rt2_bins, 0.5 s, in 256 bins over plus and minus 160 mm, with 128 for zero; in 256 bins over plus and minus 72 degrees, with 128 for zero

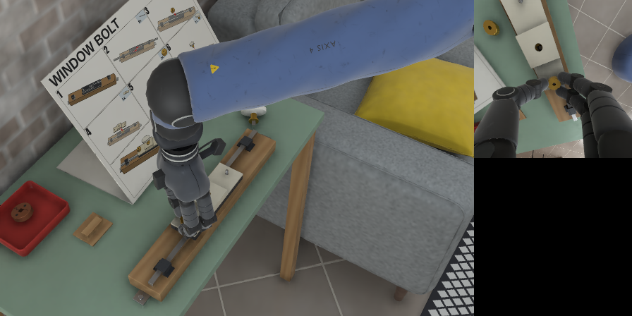R 676 -662 67, 1 1 -100, -71 71 0, 14, tips 0 -20 176, 15 18 177, -15 16 178. Base. Camera 466 -67 992, 12 -62 -77, -98 -19 0

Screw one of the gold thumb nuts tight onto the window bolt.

0 127 128 128 128 128 33 254 128 128 128 128 128 128 128 128 128 128 128 128
